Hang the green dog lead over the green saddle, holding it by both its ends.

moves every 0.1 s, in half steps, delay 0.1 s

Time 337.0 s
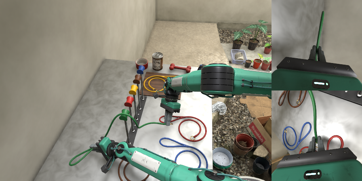C543 R525730414480582447453539579008e561622378 L432725383419543539466410528008e548670308

L510496494
hold
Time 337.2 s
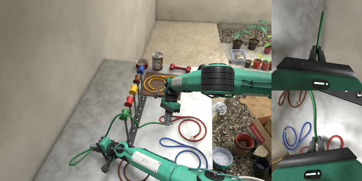C543 R525730414480582447453540579008e561622378 L432724382419543539466410528008e547670307

hold
hold
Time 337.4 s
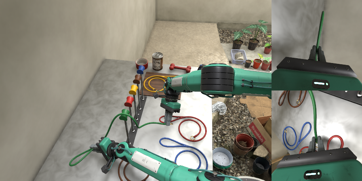C543 R525730414480582447453539579008e561622378 L432724382419543539466410528008e547670306

R502498499500500500540
R503496498500500500540
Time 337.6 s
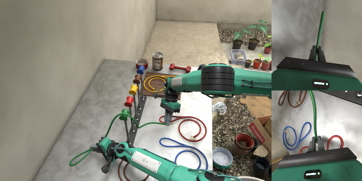C543 R525730414480582447453540579023e561622378 L432724382419543539466410528008e547670306

R503498498500500500537
R502498499
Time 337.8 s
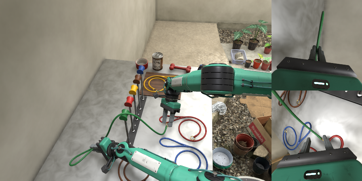C543 R525730414480582447453540579050e561622378 L432724382419543539466410528008e547670307

hold
hold
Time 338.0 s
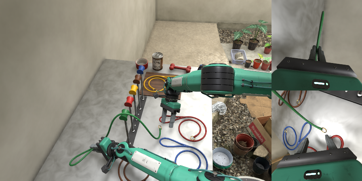C543 R525730414480582447453540579060e561622378 L432724382419543539466410528008e547670307

R503494498 L507498496501500502534
R503480494
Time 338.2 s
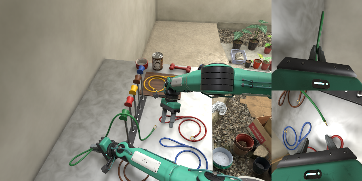C543 R525730414480582447453540579060e561622378 L432724382419543539466410528012e547670306

R503460489
R504436486e525450495
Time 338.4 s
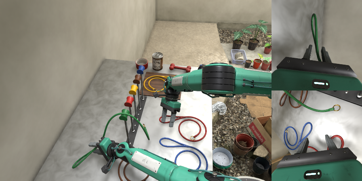C543 R525726413480582447453540579060e562619377 L432725382418543539466410528042e547670306

R506418487e536424507
R512406493e548408518 L510496497
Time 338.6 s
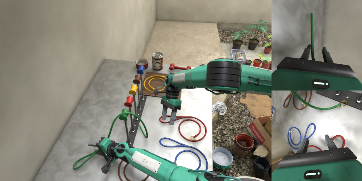C543 R525718412480582447453539579060e566611377 L432724382418543539466410528042e547670306

R520402498501500502500e554410522 L511496496
R532404507500500504500e560414523 L519492482499500498500e489494462
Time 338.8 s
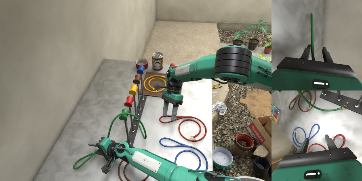C543 R527708412479582447453539579060e573601379 L432724382418543539466410528042e547669306

R542408512500500507500e560422520 L532484467e480484426
R551412516500500507500e562428519 L549470453
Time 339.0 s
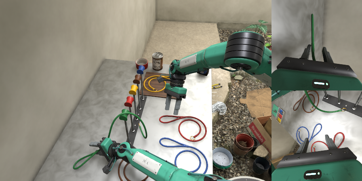C543 R531698413477582447452538579060e580592381 L435723379419544539466411528042e545667297

R558412519501500509500e563438512 L564460444
R562416522501500509500e560448504 L574452440
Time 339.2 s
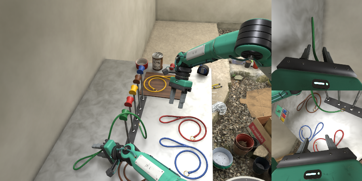C543 R539687416473581447451536580060e587584382 L443718372419543539466410528042e543663284

R564420523501498509500 L581450444497502499500
R565422524499498510500 L583448447496502498500
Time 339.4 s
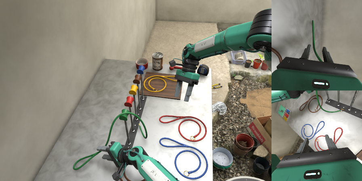C543 R544681418472580448450534579060e594579382 L449714368419543539466411529042e542657272

R564424525499500510500 L581448448496502498500
R560432523501500509500 L582448450495502496500e517440425
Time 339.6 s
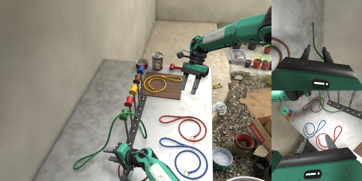C543 R550673421468579447449532579060e601574381 L458708362419544539466411530042e544652263

R553440520501500509500 L582448450494502497500e520436435
R541456515 L581448453494502497500
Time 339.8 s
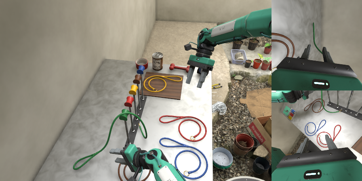C543 R556666423466578448447530580060e607571381 L466703357420546538465412532042e546645255

R528470512500500504500 L581450453494502497500
R515486505 L576452456
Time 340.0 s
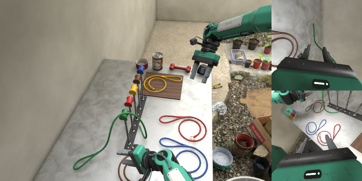C543 R559663424464577448447529580060e610570381 L475697352420547538465413535042e549639248

R505494501 L567458461495500496500
L552468470495502496500e523460468
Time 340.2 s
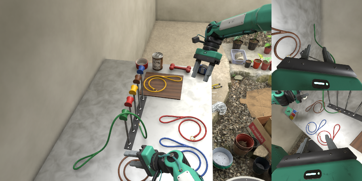C543 R559662424464577448447529580060e611570381 L484691347421549537464414536042e552635242

L535478480
L518488492
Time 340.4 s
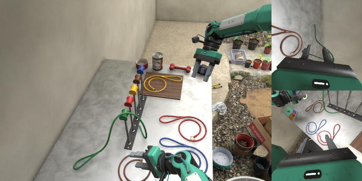C543 R559662424464577448447529580060e611570381 L486690345422549538464414537042e554631240

hold
hold
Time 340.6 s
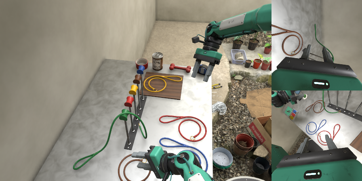C543 R559662424464577448447529580060e611570381 L487690345422550538464415537042e554631239

L502500499
hold
hold
